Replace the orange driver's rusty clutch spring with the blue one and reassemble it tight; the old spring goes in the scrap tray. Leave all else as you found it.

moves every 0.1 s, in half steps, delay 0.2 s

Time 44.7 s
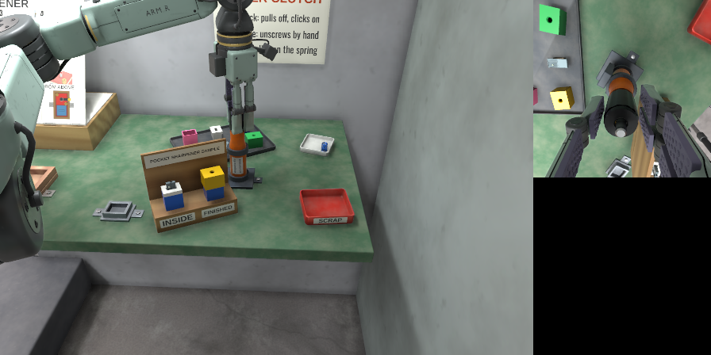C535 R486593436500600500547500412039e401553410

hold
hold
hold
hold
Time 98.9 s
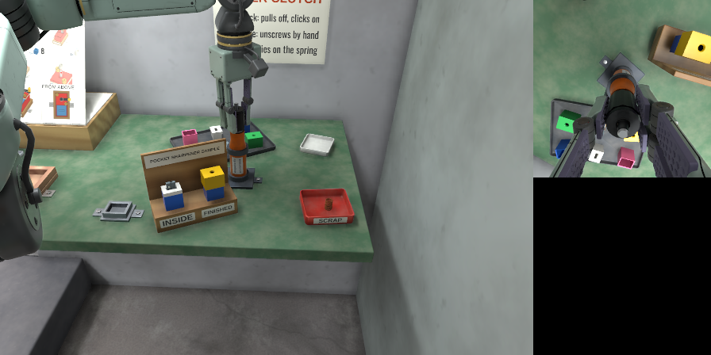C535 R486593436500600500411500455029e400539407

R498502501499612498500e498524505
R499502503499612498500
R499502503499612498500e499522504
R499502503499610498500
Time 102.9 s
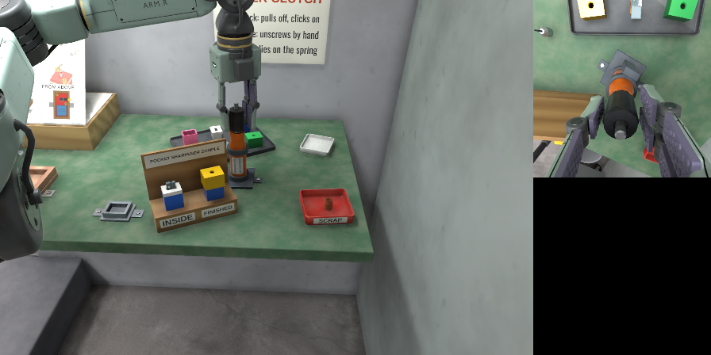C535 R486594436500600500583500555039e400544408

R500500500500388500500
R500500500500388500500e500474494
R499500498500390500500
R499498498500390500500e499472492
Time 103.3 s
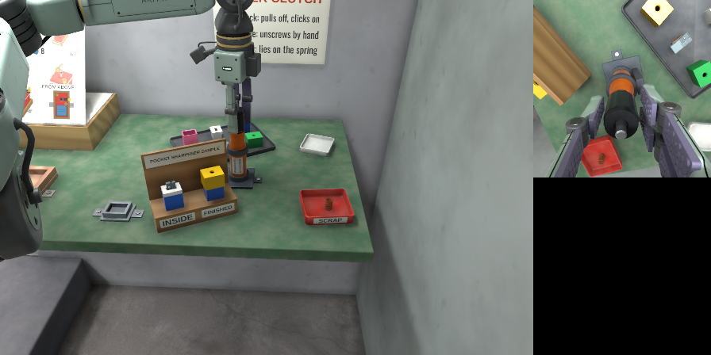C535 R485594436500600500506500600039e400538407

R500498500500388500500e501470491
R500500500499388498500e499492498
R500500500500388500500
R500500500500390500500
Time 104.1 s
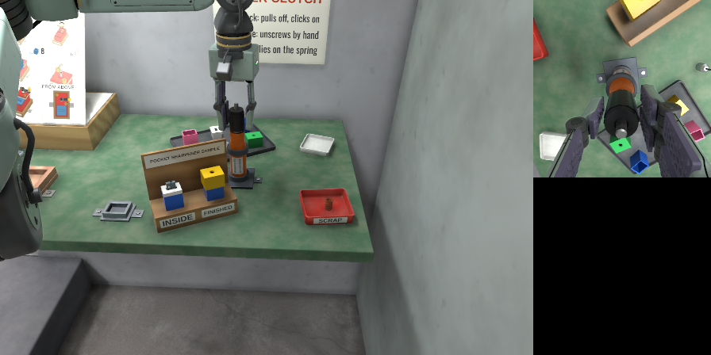C535 R485594436500600500400500508039e400534405

R500500500500390500500e499508503
R500500500500390500500
R500500500500390500500e504476492
R500498500500392500500
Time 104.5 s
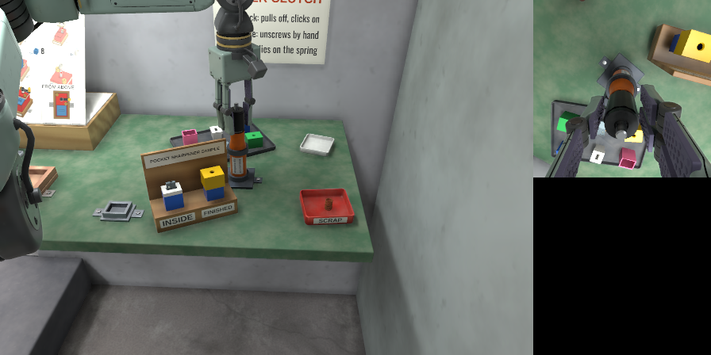C535 R485594436500600500435500424039e400533405

R501500502500414500500
R501500502500458500500
R500500500
hold
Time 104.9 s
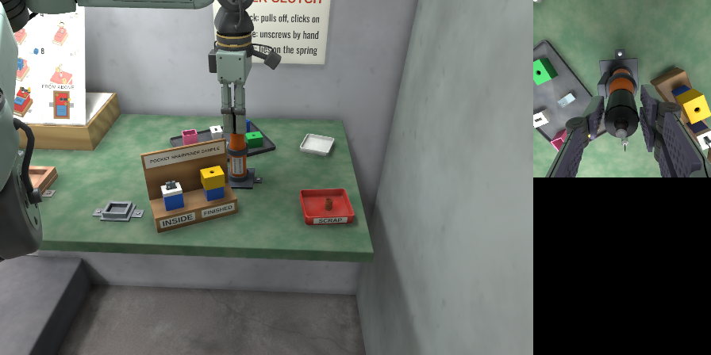C535 R486594436500600500497500400039e401529404

R500500500500500500479
hold
hold
hold
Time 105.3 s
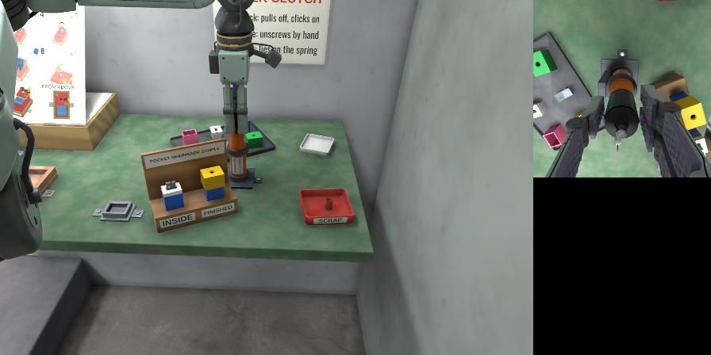C535 R486594436500600500499500400034e401529404

R499500498
hold
hold
hold
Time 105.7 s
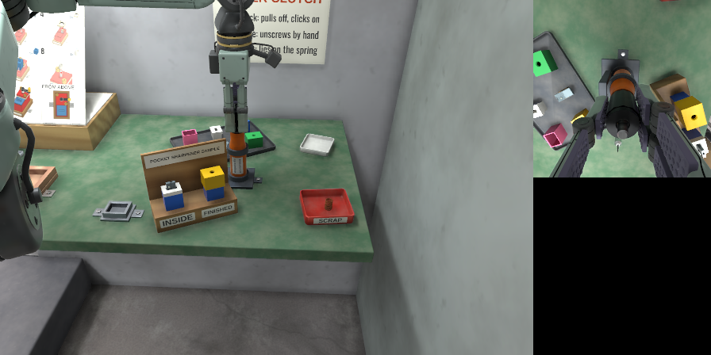C535 R486594436500600500499500400029e401529404

hold
hold
R499500498500546500500e497508503
R499500498500592500500
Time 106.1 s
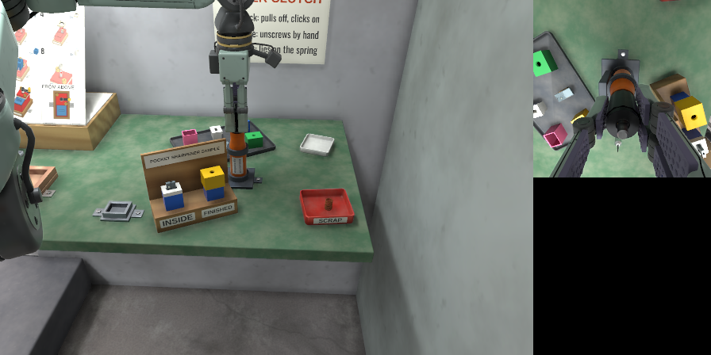C535 R486594436500600500499500400029e401529404

R499500498500612500500e495528508
R499500498500614500500
R497500499500612500500e495528508
R497500499500610500500
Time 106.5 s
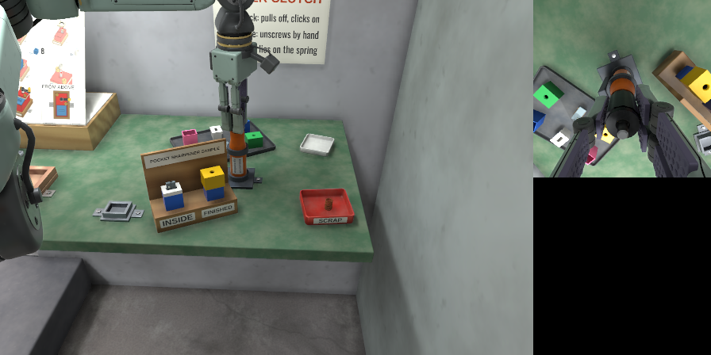C535 R486594436500600500448500414029e400533405

R497500499500612500500e496526508
R498500501500612500500
R498500501500612500500e498522505
R498500501500610500500
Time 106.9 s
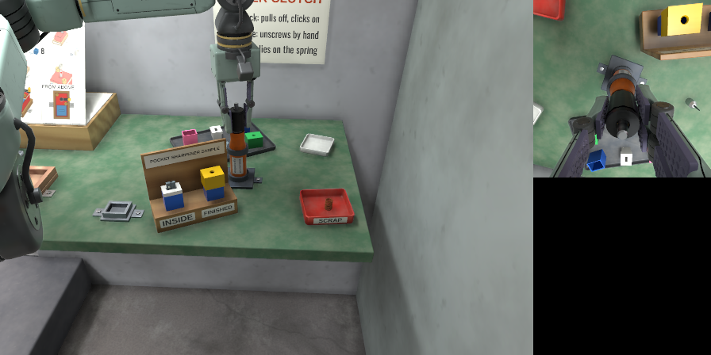C535 R486594435500600500402500480029e400539407

R498500501500612500500e499520504
R499500503500610500500
R499500503500608500500e499518504
R501500502500612500500
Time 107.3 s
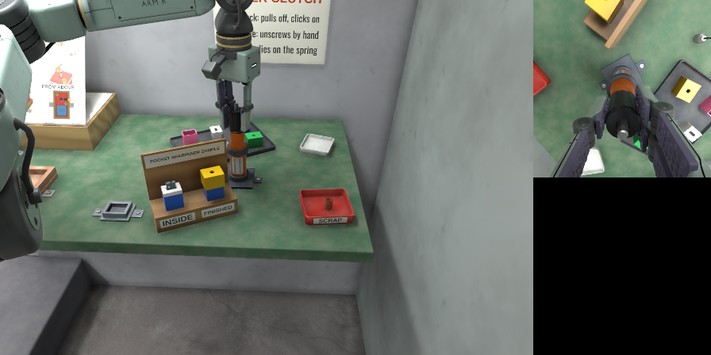C535 R485594435500600500426500567029e400545408

R501500502500610500500e501518504
R501500502500612500500e501514504
R501500502500612500500
R501500502500610500500e503514503
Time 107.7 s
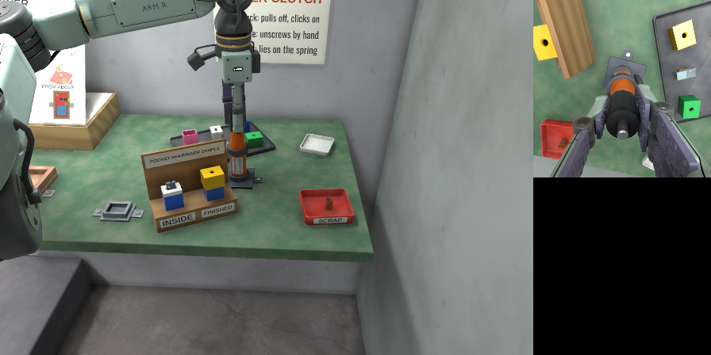C535 R485594436500600500488500599029e400548409

R503500501500610500500e502492499
R503500501500610500500e501480497
R503500501500610500500
R502500499500610500500e503508503
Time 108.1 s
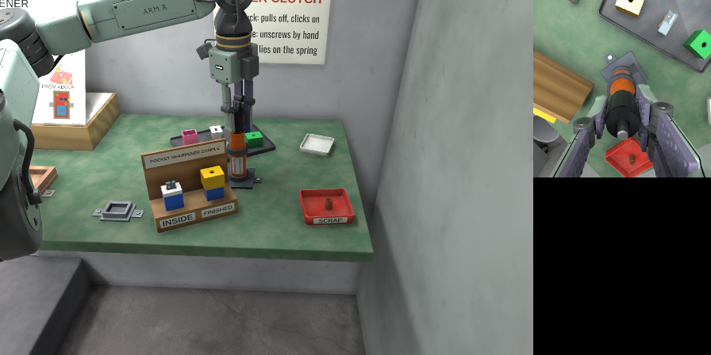C535 R485594436500600500566500575029e400550409

R502500499500612500500
R502500499500610500500e503504501
R502500499500610500500e501480497
R501500497500610500500e499484498
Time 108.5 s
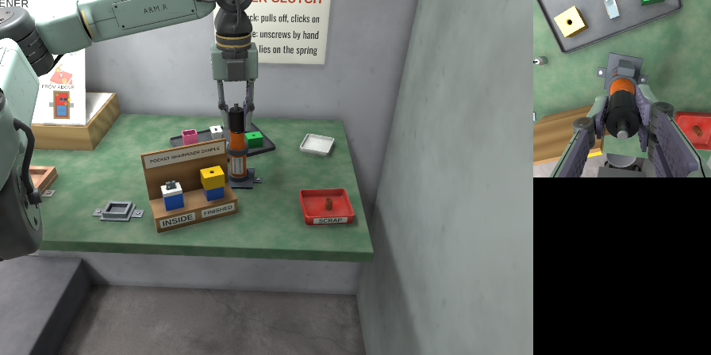C535 R485594436500600500600500503029e400551409

R501500497500612500500
R501500497500602500500e503512503
R501500497500568500500
hold
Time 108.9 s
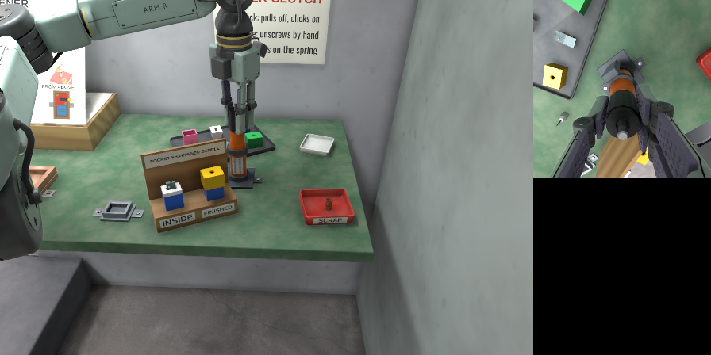C535 R485594436500600500571500429029e400550409

R499500498500504500500
hold
hold
R501500497500498500510
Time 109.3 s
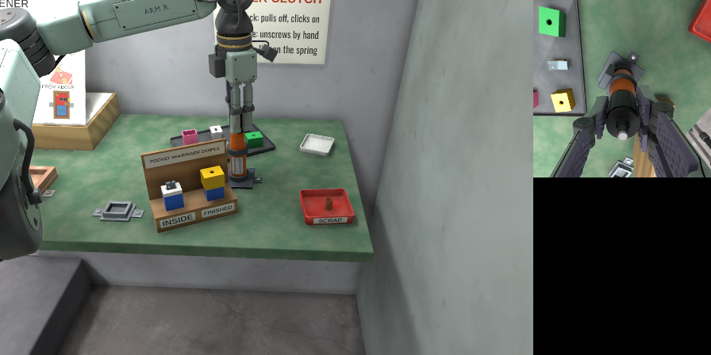C535 R485594436500600500546500411029e401550409

hold
hold
hold
R498500501500492500500
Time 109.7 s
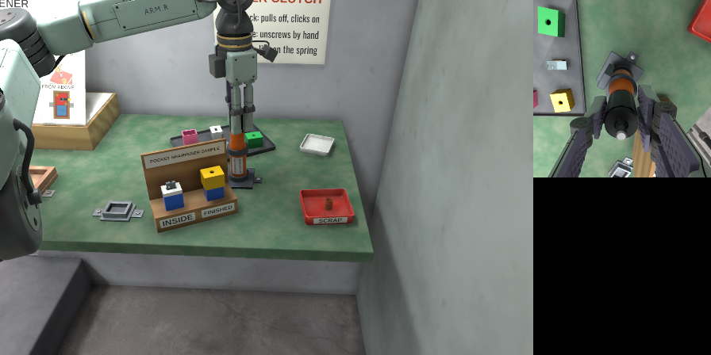C535 R486594435500600500547500412039e401550410

R498500501500454500500
R500500500500414500500e499486498
R500500500500392500500
R500500500500390500500e499480496
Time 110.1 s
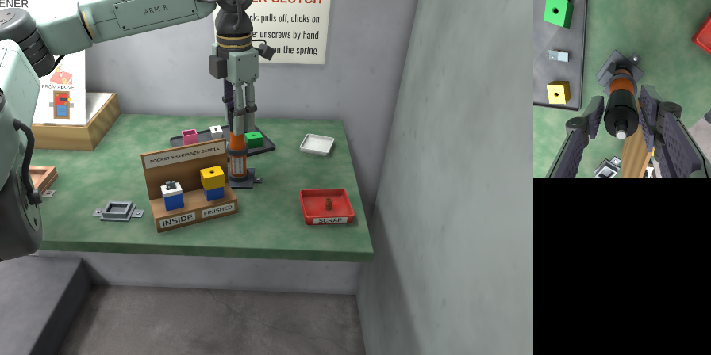C535 R486594436500600500573500431039e400549409

R500500500500388500500
R498500501500388500500e499478496
R498500501500388500500
R498500501500390500500e501478496
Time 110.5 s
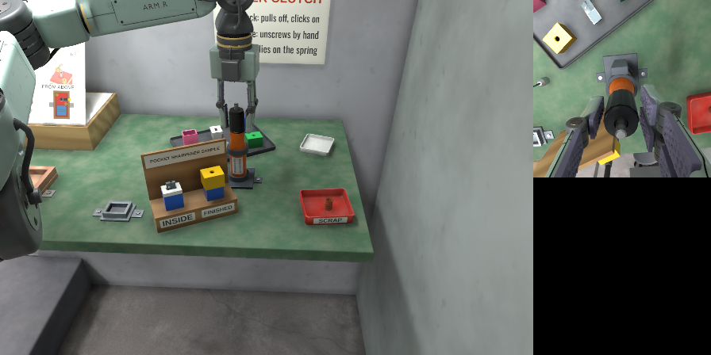C535 R486594436500600500600500497039e400546409

R500500500500388500500
R500500500500388500500e500476494
R500500500500388500500
R500500500500390500500e500476494
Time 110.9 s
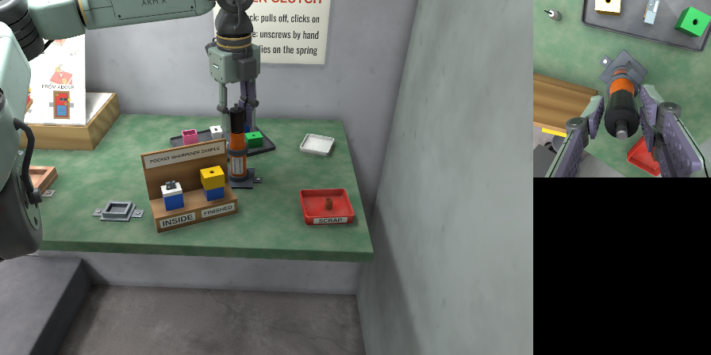C535 R485594436500600500570500571039e400542408

R500500500500388500500
R500500500500390500500e499472492
R500500500500388500500
R499498498499390498500
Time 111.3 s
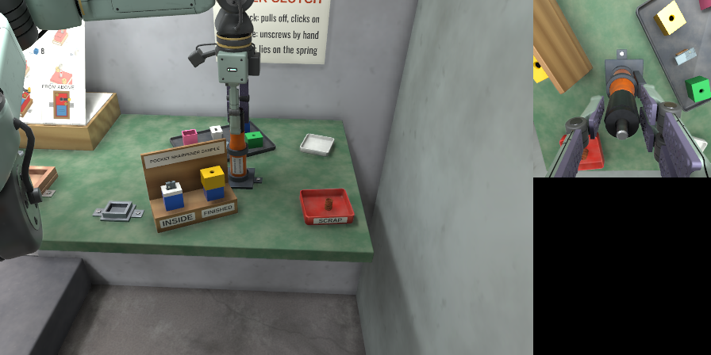C535 R485594436500600500495500600039e400537406

R500500500500390500500e497500499
R500500500500390500500
R502500499500388500500e500500500
R500498500500390500500e498504501
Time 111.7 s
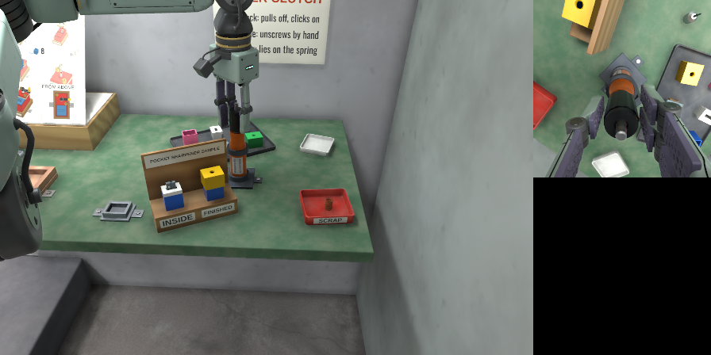C535 R485594436500600500423500564039e400534405

R502500499500388500500
R500500500500388500500e501504502
R500500500500388500500
R500500500500388500500
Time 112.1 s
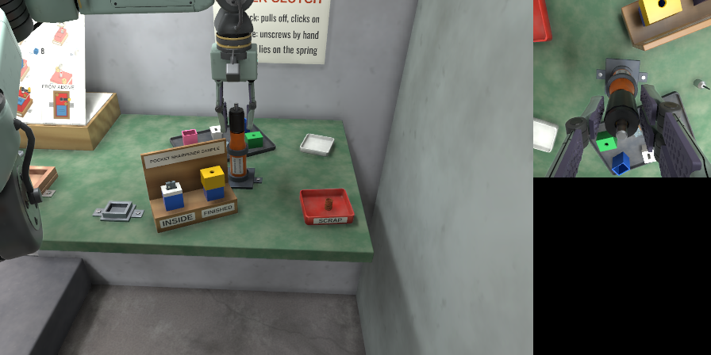C535 R485594436500600500401500487039e400534405

R500500500500388500500e498502501
R502500499500388500500
R500500500500390500500
R500500500500396500500
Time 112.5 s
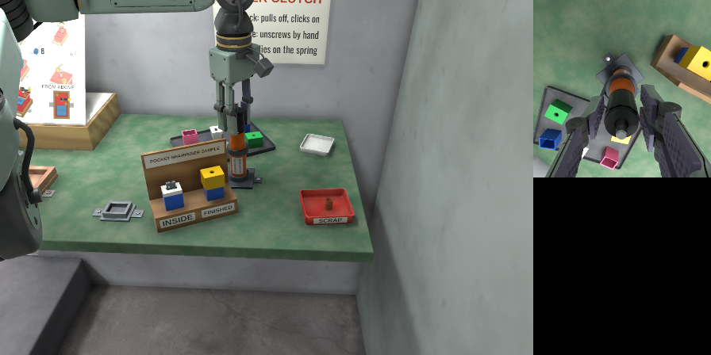C535 R485594436500600500451500413039e400534405

R500500500500436500500
R500500500500476500500
R500500500500496500500
R500500500500500500479
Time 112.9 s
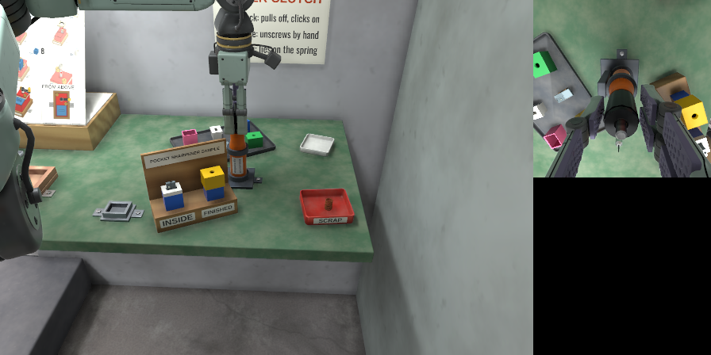C535 R485594436500600500499500400039e400531404

hold
hold
hold
hold
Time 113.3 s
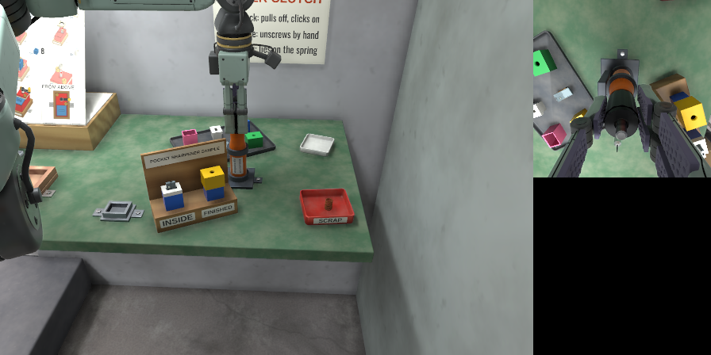C535 R485594436500600500499500400030e400531404

hold
hold
hold
hold
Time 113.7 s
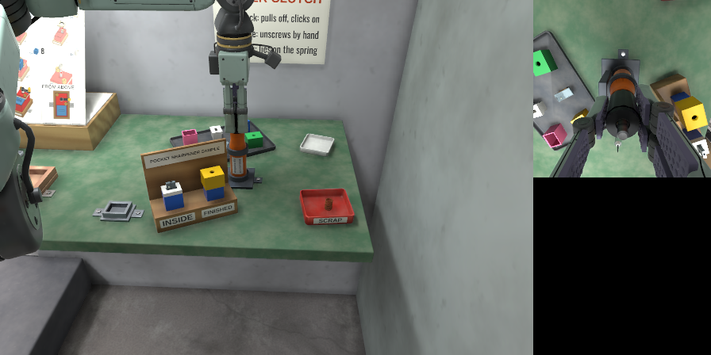C535 R485594436500600500499500400029e400531404

hold
R499500498500546500500e499508503
R499500498500592500500
R499500498500610500500e495528508
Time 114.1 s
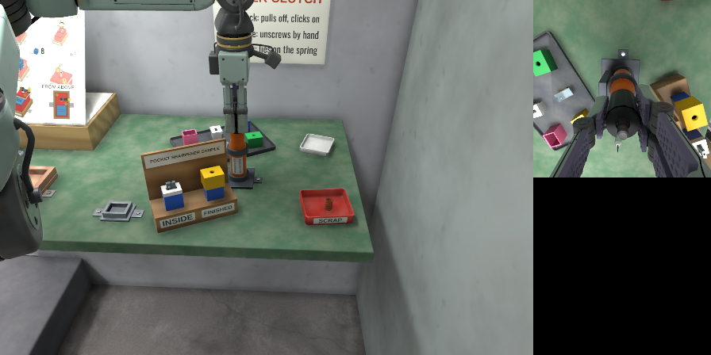C535 R485594436500600500486500401029e400532405

R499500498500614500500
R499500498500612500500e496528508
R499500498500612500500
R499500498500610500500e498522505
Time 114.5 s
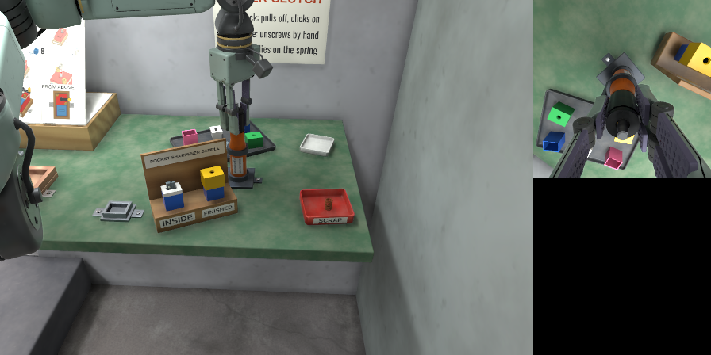C535 R485594436500600500418500443029e400538406

R497500499500610500500
R498500501500612500500e498520505
R498500501500612500500
R498500501500612500500e499522504
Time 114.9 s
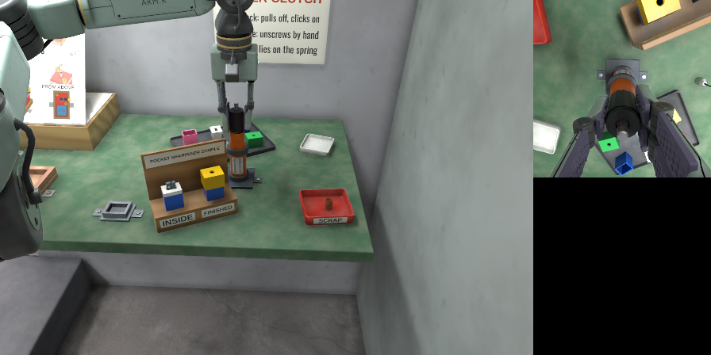C535 R485594436500600500402500522029e400543408

R498500501500610500500
R498500501500610500500e501516504
R500500500500610500500
R501500502500610500500e503512503
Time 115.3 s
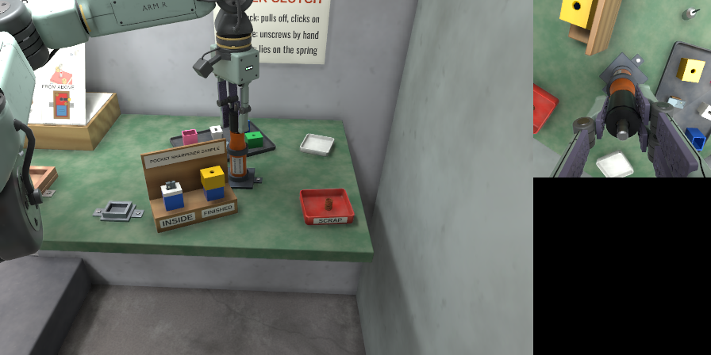C535 R485594436500600500451500587029e400547409

R501500502500614500500
R501500502500610500500e503514503
R501500502500612500500e500494500
R501500502500610500500e499480496
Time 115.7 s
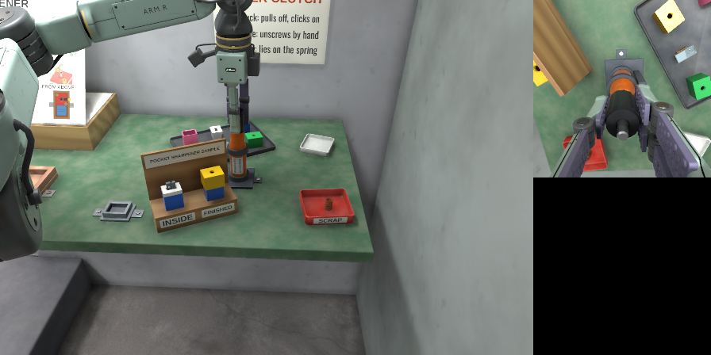C535 R485594436500600500530500595029e400551409

R501500502500612500500
R503500501500610500500e503508503
R503500501500610500500
R502500499500610500500e503502501
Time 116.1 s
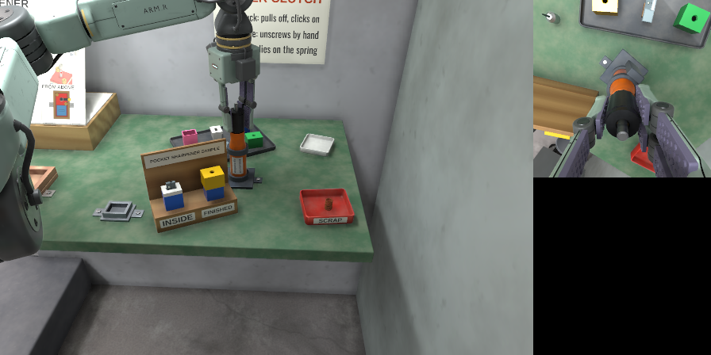C535 R485594436500600500591500542029e400550409

R502500499500610500500e497482497
R502500499500610500500e499486498
R502500499500610500500e503502501
R502500499500612500500
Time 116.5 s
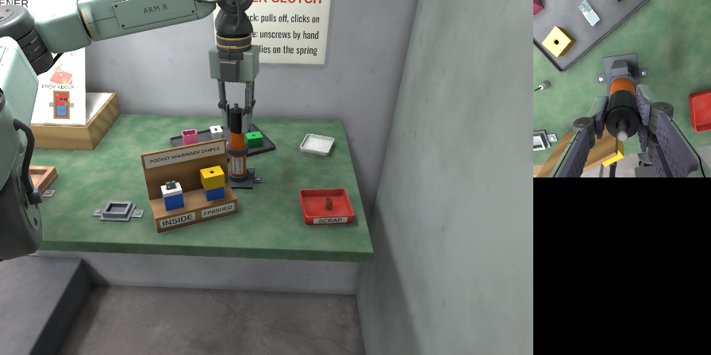C535 R485594436500600500596500472029e400549409

R501500497500604500500e503514503
R501500497500566500500
hold
R501500497500504500500
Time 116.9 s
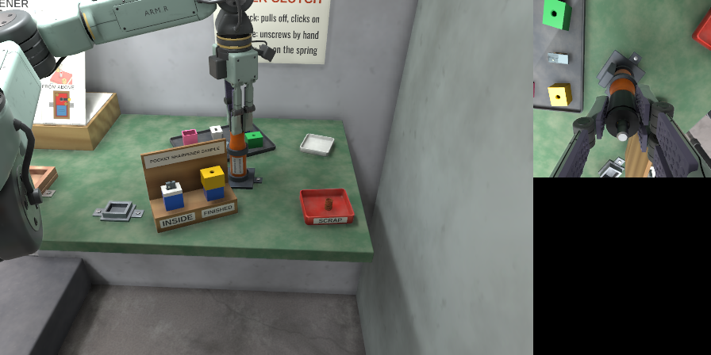C535 R485594436500600500547500412029e401551410

hold
hold
R501500497500498500510
hold
hold
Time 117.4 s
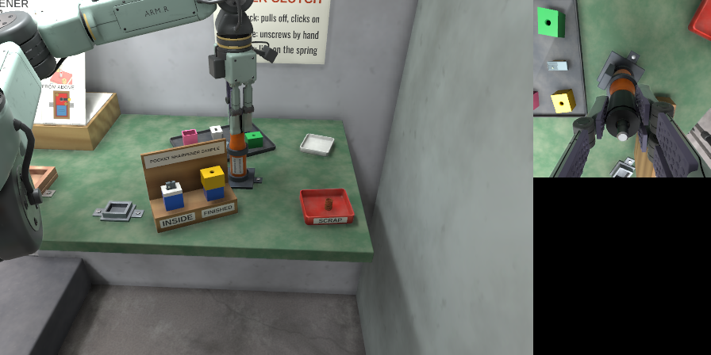C535 R485594436500600500545500411029e401551410

R500500500
R498500501500492500500
R498500501500454500500
R500500500500414500500e499486498
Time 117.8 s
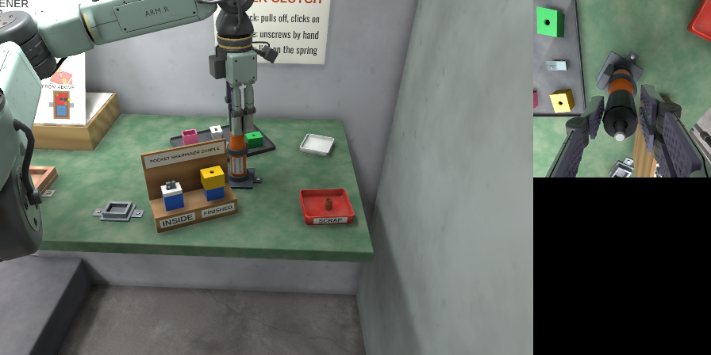C535 R486594436500600500546500411039e401551410

R501500502500392500500
R501500502500388500500e499480496
R500500500500388500500
R498500501500390500500e499482496
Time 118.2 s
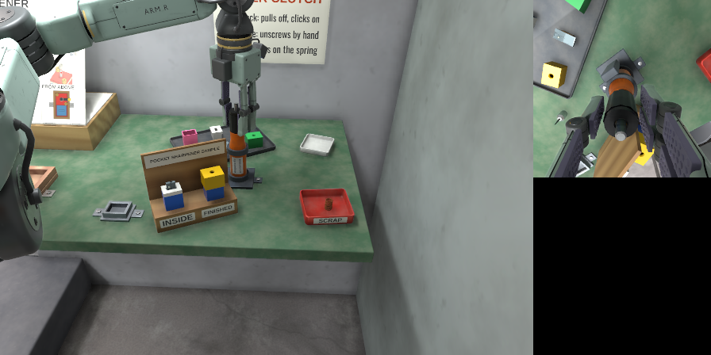C535 R485594436500600500585500447039e400549409

R498500501500392500500
R500500500500388500500e496480495
R500500500500390500500
R498500501500388500500e498476494
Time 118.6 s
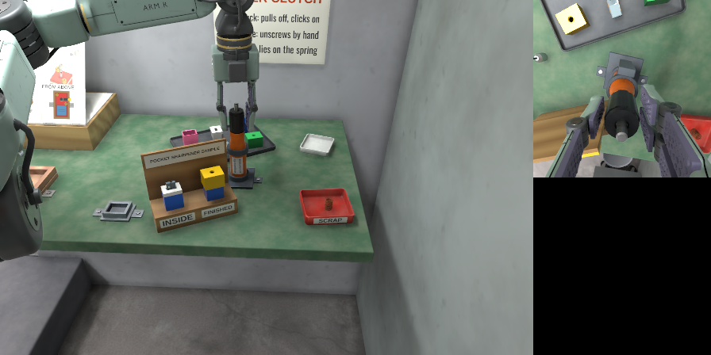C535 R485594436500600500596500527039e400546409

R500500500500388500500
R499498498500388500500e500474494
R499500498500392500500
R498500501500388500500e499474492
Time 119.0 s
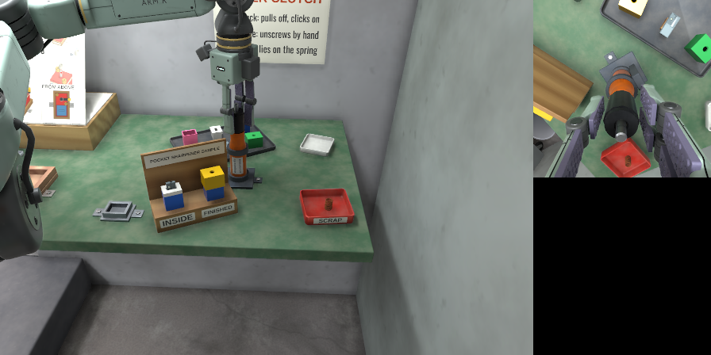C535 R485594436500600500545500589039e400541407

R500500500500390500500
R500498500500388500500e501470491
R502500499500390500500
R500500500500390500500e498500501
